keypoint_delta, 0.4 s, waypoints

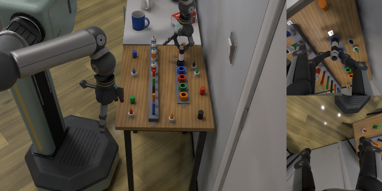R -126 895 765, 0 100 0, 25 0 97, 126, tips 0 -75 145, 23 74 147, 0 74 147, -23 74 147. L 185 1032 1308, -2 100 1, 85 2 -52, 16, tips 0 19 144, 23 -83 144, 0 -15 146, -23 -87 142. Base. Camera 1156, -1 73 69, 100 1 0

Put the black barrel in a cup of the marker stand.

R500500500 L502521499485499511510499495t500482492i500495496m500526487r500498499 B500500500
